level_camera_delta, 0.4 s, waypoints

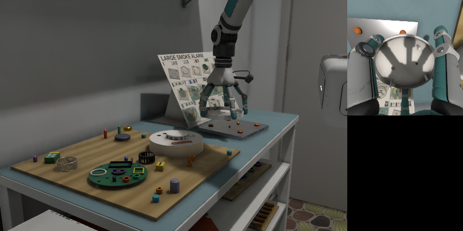R 167 242 1085, 0 100 -1, -100 0 4, 143, tips 0 -81 147, 94 -30 143, 47 64 147, -47 64 147, -94 -30 143. Base. Camera 326, 0 23 97, 100 0 0

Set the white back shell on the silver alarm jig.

R551528545500529500486t500518503i500500500m490487502r510487502l500500500 B500500500
